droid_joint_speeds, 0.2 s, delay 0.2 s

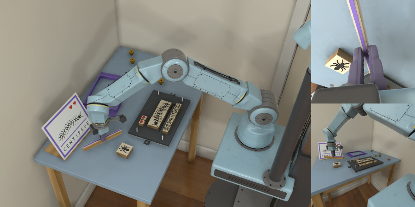R joints -18 55 16 72 -34 64 -37, 635 279 68, 1 0 -100, 83 -56 1, 8. Torso joints 462. Base. Camera 35 1140 1331, 27 -64 -72, -92 -39 0

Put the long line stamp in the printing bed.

[0.47, -0.47, 0.16, 1.07, 0.02, -0.65, -0.35, 1.00, 0.000, 0.000, 0.000, 0.00]
